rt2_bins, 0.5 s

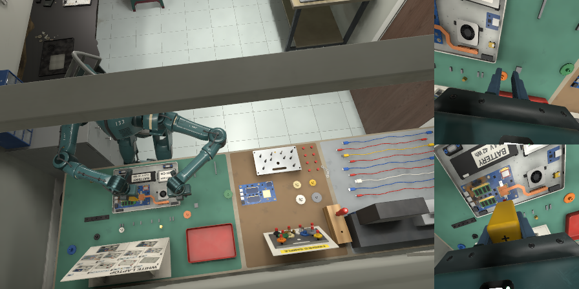R 423 145 190, 3 0 -100, -17 99 -1, 42. L 369 386 133, 0 1 -100, -28 96 1, 22. Base. Camera 650 662 1529, -39 -10 -92, -16 99 -3

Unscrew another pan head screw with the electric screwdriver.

0 128 128 126 128 128 128 181 128 128 128 128 128 128 204 128 128 128
